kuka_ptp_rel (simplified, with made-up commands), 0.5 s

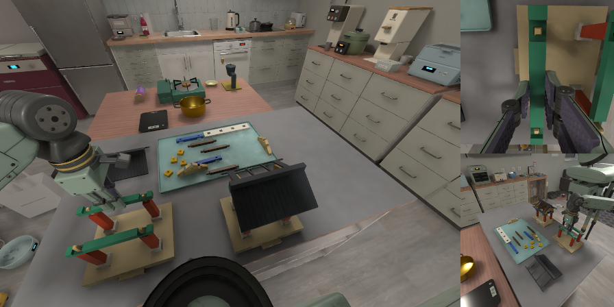R joints -98 106 67 124 65 99 59, 528 192 957, 0 1 -100, -100 1 0, 17. Torso joints 601. Base. Camera 234 -25 1334, 68 -21 -70, -30 -95 0

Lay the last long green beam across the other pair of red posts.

PTP_REL {A1 -0.08, A2 -0.79, A3 1.31, A4 0.94, A5 1.30, A6 -0.86, A7 -0.24}
GRIP(9.1)
